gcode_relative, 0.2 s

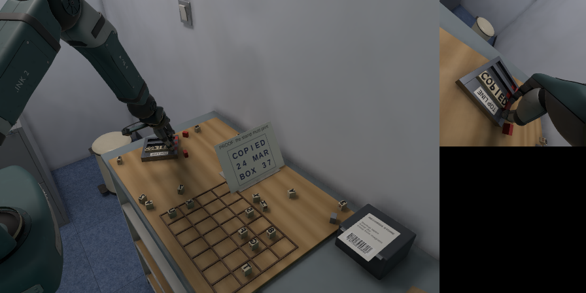R 535 351 48, 22 -20 -96, 51 86 -7, 8, tips 15 30 125, 15 62 125, 7 44 72. Base. Camera 207 -482 655, 43 69 -58, 82 -57 -6

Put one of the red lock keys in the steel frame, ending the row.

G91 G1 X0.0 Y0.0 Z0.0 A0.0 B0.0 C0.0 S6.8
M100 (thumb) -0.1 -1.4 0.5
M100 (index) 0.1 2.8 0.3
